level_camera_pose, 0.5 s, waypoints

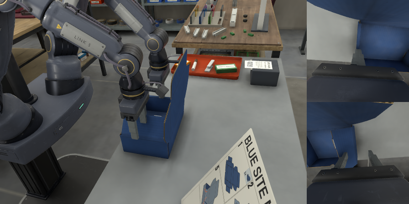R -89 485 572, -1 100 0, -30 0 -95, 65. L -17 531 813, 0 100 0, -31 0 -95, 0. Base. Camera 618, -5 57 82, 100 9 0
R478621393499600500470500405065 L496633453500600500469500405000 B500500500

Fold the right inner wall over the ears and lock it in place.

R482633401515599498471503404067 L496635453500600500469500405001
